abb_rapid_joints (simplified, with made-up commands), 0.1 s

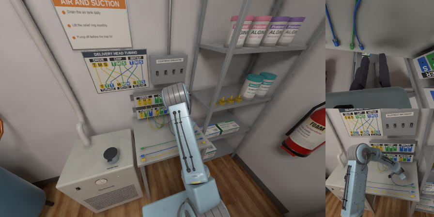R joints -4 44 -29 109 16 14 17, 579 -205 97, 25 -34 -91, 80 59 0, 22. Torso joints 532. Camera 24 160 735, 77 -23 -59, -29 -96 0
MoveAbsJ [-4.1,43.8,-28.9,108.7,16.5,14.0,17.0], v10, fine, tool0;
g_MoveTo 22.5;
Set_torso [532.3];

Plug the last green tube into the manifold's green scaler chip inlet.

MoveAbsJ [-10.2,48.5,-40.3,108.4,20.6,17.2,27.2], v500, fine, tool0;
